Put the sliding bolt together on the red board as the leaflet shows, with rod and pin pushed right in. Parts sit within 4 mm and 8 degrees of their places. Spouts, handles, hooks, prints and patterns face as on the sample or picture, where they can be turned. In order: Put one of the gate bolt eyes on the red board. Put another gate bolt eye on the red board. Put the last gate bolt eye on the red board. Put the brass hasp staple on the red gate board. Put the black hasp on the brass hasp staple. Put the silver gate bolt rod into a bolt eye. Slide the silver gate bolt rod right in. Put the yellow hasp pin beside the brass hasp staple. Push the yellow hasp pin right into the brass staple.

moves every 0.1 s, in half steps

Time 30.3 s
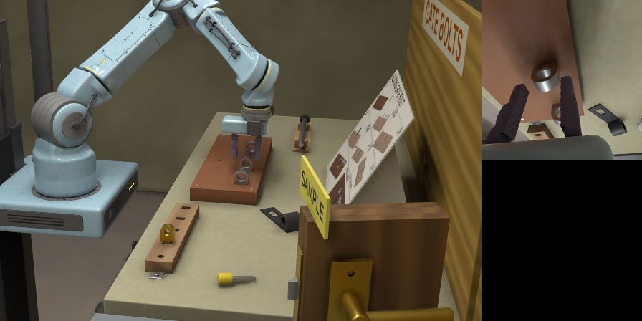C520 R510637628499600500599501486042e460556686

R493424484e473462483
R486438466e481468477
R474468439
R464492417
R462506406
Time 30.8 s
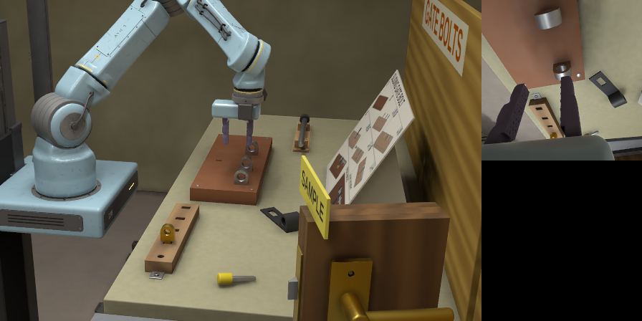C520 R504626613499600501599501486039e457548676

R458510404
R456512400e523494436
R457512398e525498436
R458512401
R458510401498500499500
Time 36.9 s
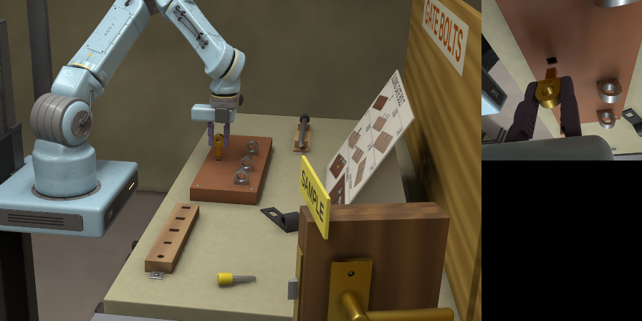C520 R492637645499600499599500486026e440550698

hold
R501502503
hold
hold
R500502500
R500506500
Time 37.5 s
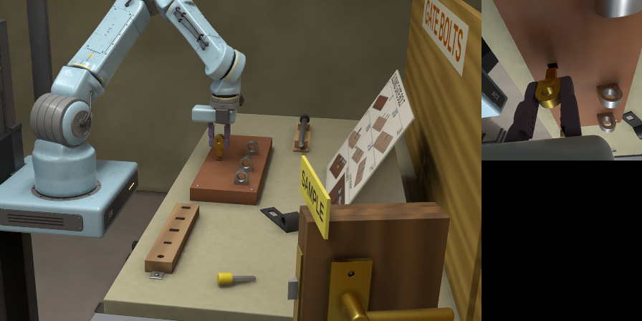C520 R492638646500600500599500486026e440551699

R500512500498500499500
R500518500
R500522500
R498524499
R498530499
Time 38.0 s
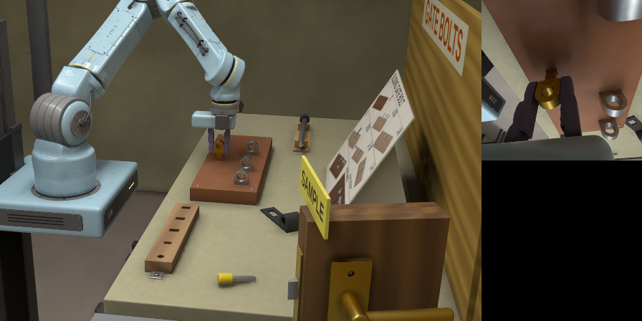C520 R492642646500600499599500486026e442553700

R500538500
R500534500
R499528502
R499520502
hold
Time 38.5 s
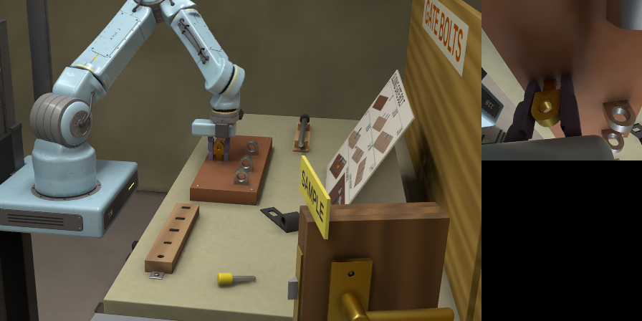C520 R492646646500600499599500486026e445555701

hold
R500506500
R500500500500500500510
hold
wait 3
R503498499
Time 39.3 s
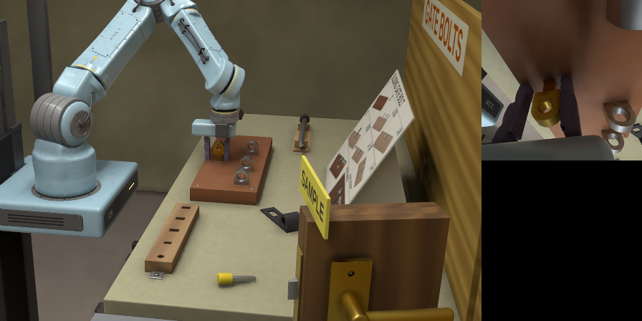C520 R492646646500600499599500486036e445555701

R506494499
R506482499
R501468498e485488498
R499446497e475478494
R505430489500504500508
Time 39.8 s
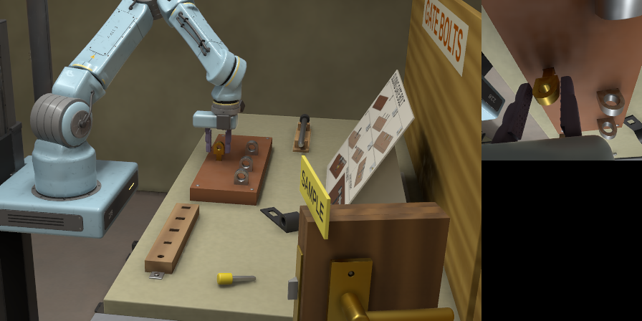C520 R493639646500600499599500486036e442552700

R514440466503512499500
R526462443503518499500
R535482420504524500500
R539496406506530499500
R542504401507532497500
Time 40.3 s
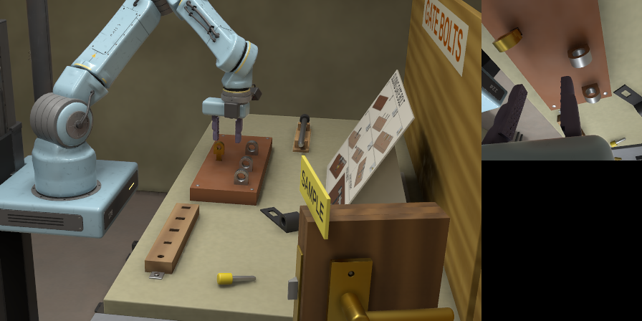C520 R500629629500600502594501467044e451549687

R542506401507532497500
R542510401504532498500e575532431
R543512400504530498500e574538430
R543514400505532496500e568540424
R543514400505532496500
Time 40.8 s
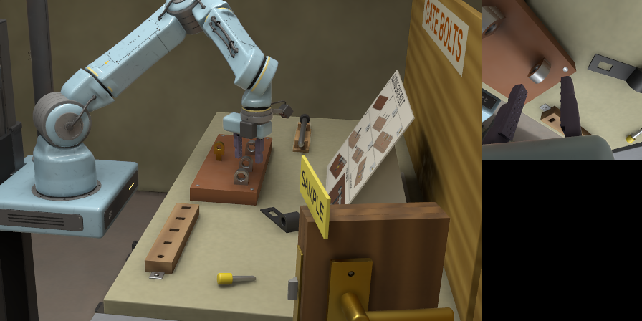C520 R512632601504600507580501440044e472558667

R541516403505530496500
R542516401503532495500
R541516403503532495500
R541520410503530495500
R537528417503532495500e535556432
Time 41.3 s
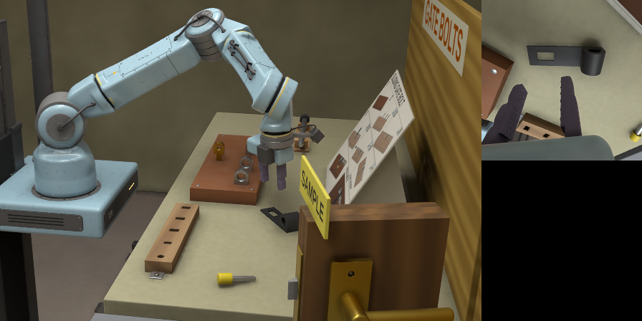C520 R523637575510599509559501419044e485570644

R530532432501530494500
R523530451501524494500
R514522469500516496500
R507512485499508497500
R504504498
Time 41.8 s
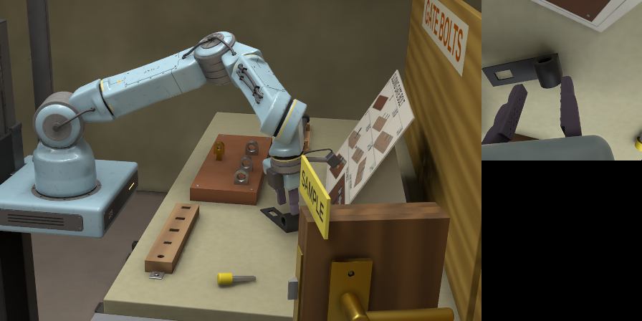C520 R528644562515599508542501409044e490579634

hold
R500500500500500500500
R500502500
R502512501
R502524504
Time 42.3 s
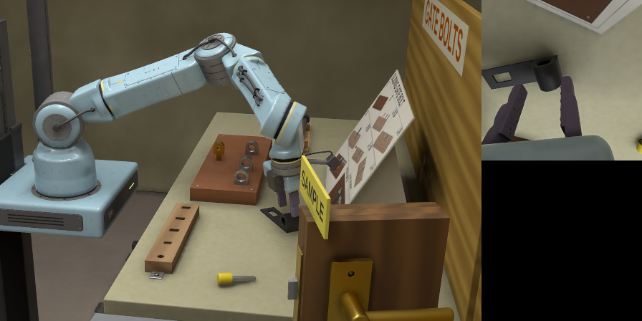C520 R529645563515599508542501409044e490580634

R502534504
R504538505
R502532504
R501520503
hold
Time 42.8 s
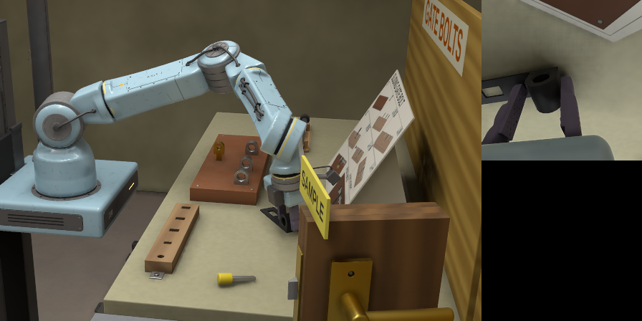C520 R529653563515599507542500409044e492585634

hold
R502500501502500501460
R500500500502500501460
R500500500500500500460
R500500500500500500464
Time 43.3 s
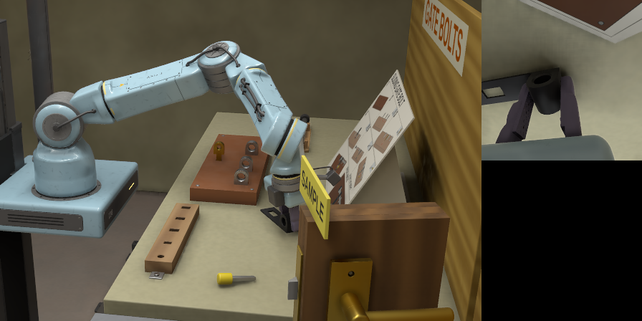C520 R529653563515599508542501409032e492585634

hold
hold
R500496500
R499486502
R498468503
R496448518500494500500e488468516
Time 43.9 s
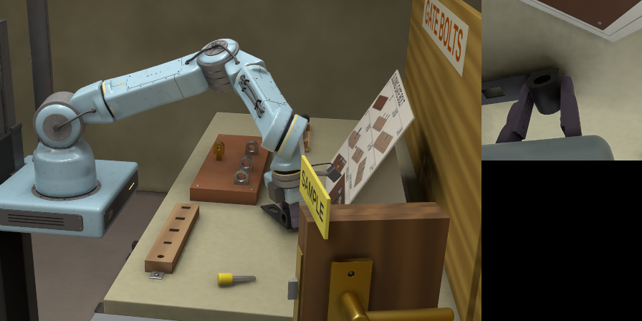C520 R529650564515599508542501409032e491583634

R492434540500488500500e482454533
R486430564500480500500e473440551
R482436578500474500500
R481440587500470500500
R479442591502470501500
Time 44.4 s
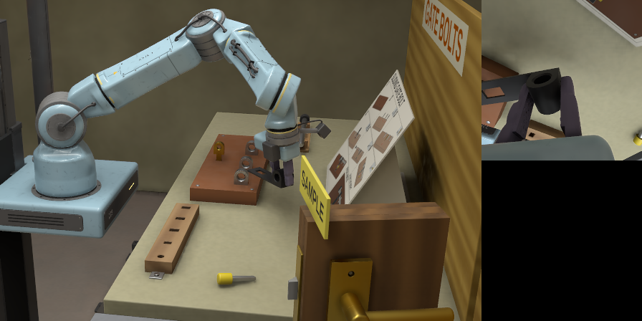C520 R526633581514599510560500420032e483567649

R478450592501470503500
R480460598501470503500e451454568
R478472604500470500500e450462570
R477482606500470500500e446464568
R476484607502470501500e444466564
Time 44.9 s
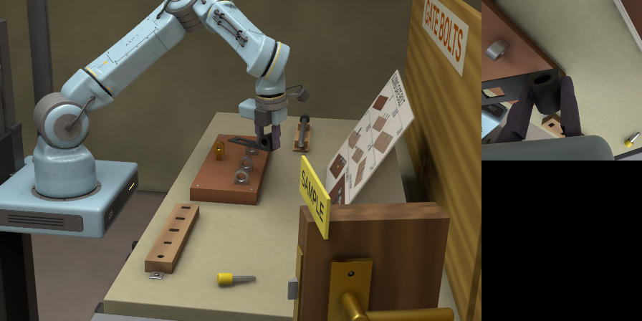C520 R519623608510599513580500440032e468554667

R475486605502470501500
R476490600500470500500
R479496595500470500500
R483516581501470503500
R486536562501470503500
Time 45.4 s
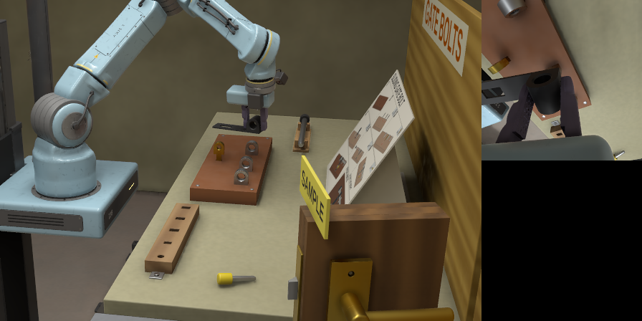C520 R513623635505599516594500465032e454548681

R491550546502470501500
R491554537500474500500e506516520
R493544526500480500500e508516517
R495526516500488500500
R497510505500494500500
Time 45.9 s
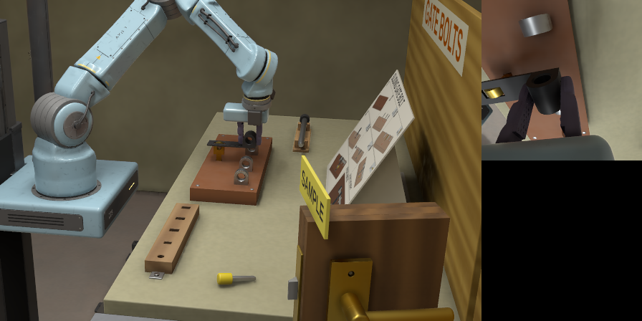C520 R511635644502599517599500485032e455551685

hold
hold
hold
R500502500499500502500
R500506500
R500514500499500502500
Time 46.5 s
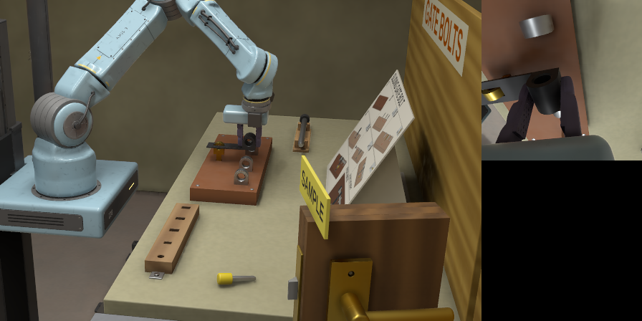C520 R511636644501599516599501486032e455551686

R498522499
R500528500499498502500
R500528500
R500524500
R499520502
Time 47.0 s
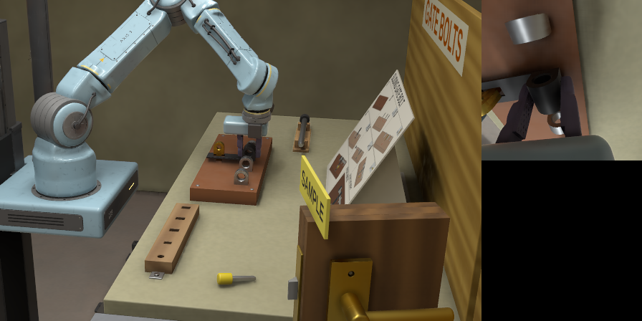C520 R511643644501599515599501487032e458555687

R499512502
R500508500
hold
hold
R500498500
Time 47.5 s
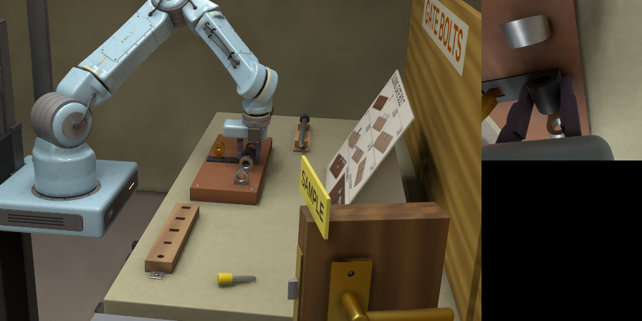C520 R511645644501599516599501487032e459556687

hold
R500498500500500500500
hold
R500500500500500500510
hold
hold
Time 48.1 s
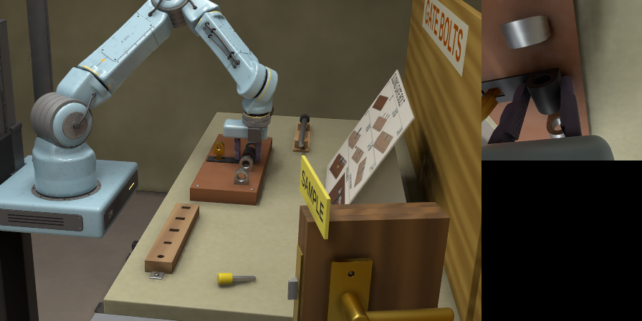C520 R511645644501599516599501487042e459556687

hold
hold
R503498499
R506490499
R506480499
R502464501
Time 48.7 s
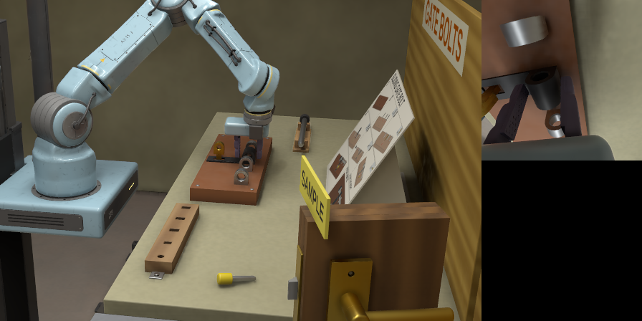C520 R512643644501599516599501487042e458555686

R502440504
R506434513500500500486
R517448534
R528472557497500501500
R540496576494500501500e498532546
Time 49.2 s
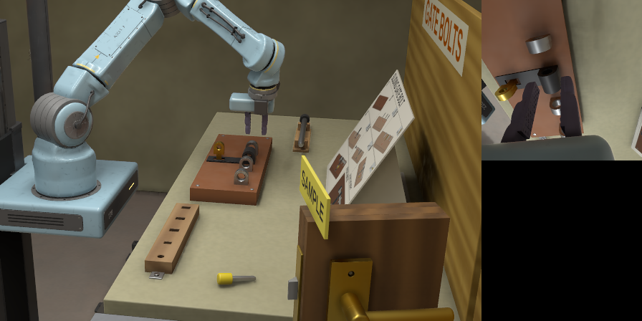C520 R516629651501599515599501487028e452550687

R546510589494500501500e504546554
R548516593494500501500
R547514592496500500500
R548514590496500500500
R547516592496500500500
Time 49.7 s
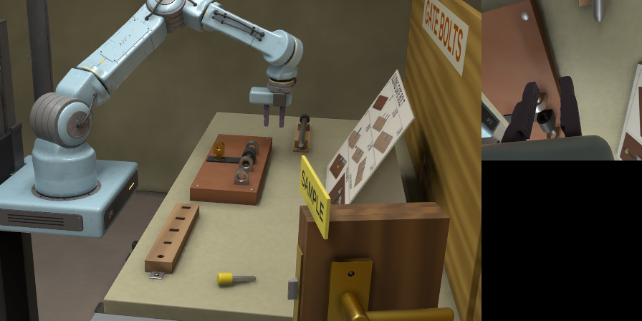C520 R527632673500600510599502487028e454562700

R548516590496500500500
R546514589496500500500e519556526
R548514590496500500500
R548514590496500500500
R548514586496500500500
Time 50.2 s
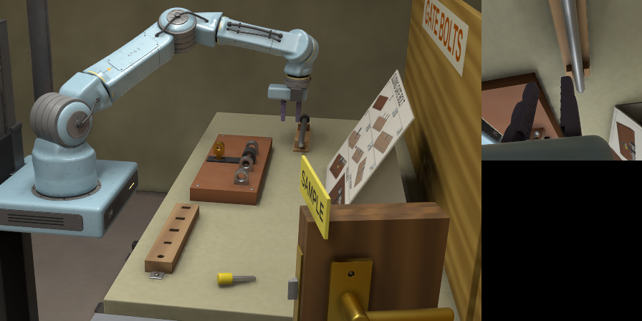C520 R540636698499600504599501487028e460578705

R544518581496500500500
R539520571496500500500
R531520557496500500500
R522514537
R513510520
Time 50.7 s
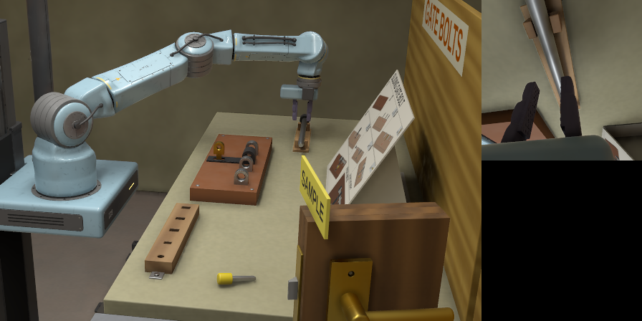C520 R551642718499600499599501486028e471592701

hold
hold
hold
R500510500
R499522502
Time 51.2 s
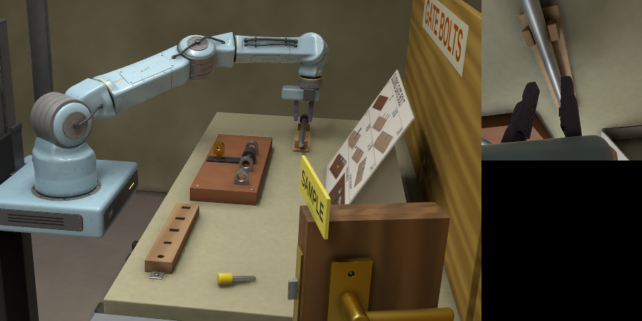C520 R551643719499600500599501486028e472593701

R499532502
R497534501
R498526499
R497516501
hold
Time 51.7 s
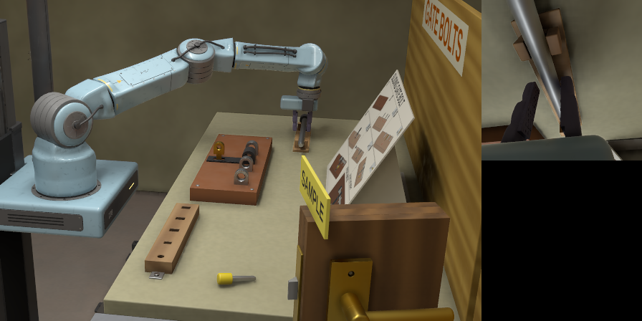C520 R551650719499600500599501486028e471596703

R500502500
hold
R500500500500500500472
hold
hold
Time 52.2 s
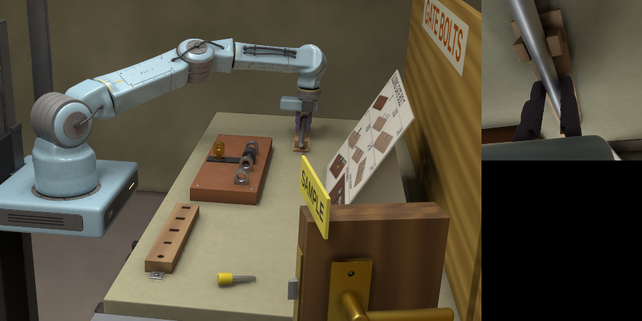C520 R551650719499600500599501486016e471596703

hold
hold
hold
R500492500
R500478500
R495456497
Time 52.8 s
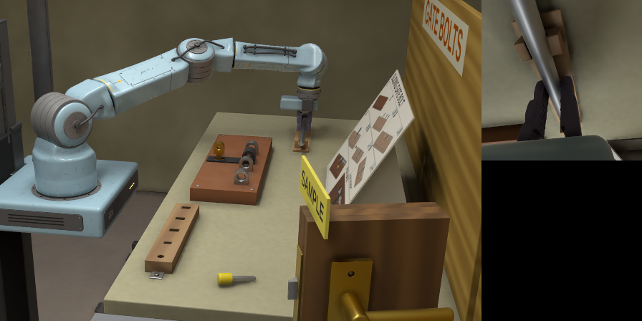C520 R551649719499600500599501486016e471595703

R488438493e486470503
R473440486e471460517
R456464475e450452532
R444486468e436450538
R431500462
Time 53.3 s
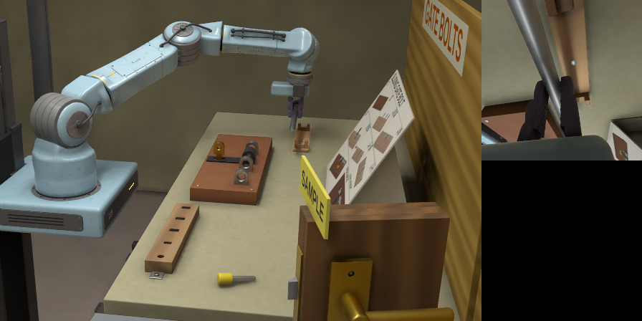C520 R542639714500600500599500487016e460584709

R423508457
R418514454
R420518455
R431518460
R448516470
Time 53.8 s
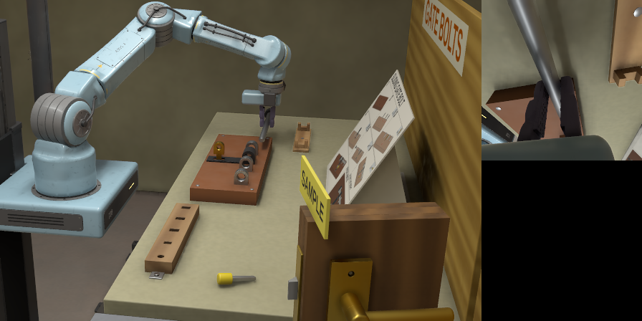C520 R521643703500600500599500487016e443573716

R469512481
hold
R498498499
hold
hold
R499498497
